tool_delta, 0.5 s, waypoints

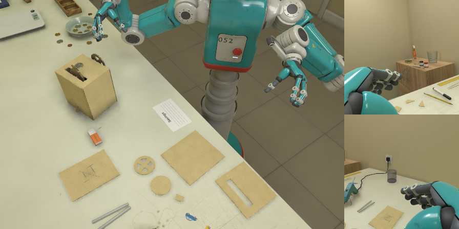R -162 450 658, 45 58 -68, -74 -19 -65, 63, tips 10 -8 81, 14 69 82, 3 70 83, -8 70 80, -19 69 68. L 241 467 444, -60 53 -60, -46 39 80, 63, tips 10 8 81, 14 -69 82, 3 -70 83, -8 -70 80, -19 -69 68. Camera 738, 0 77 64, 100 0 0

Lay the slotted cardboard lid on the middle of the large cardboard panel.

R500500500500500500486i496500500m501460475r501459481l504464497
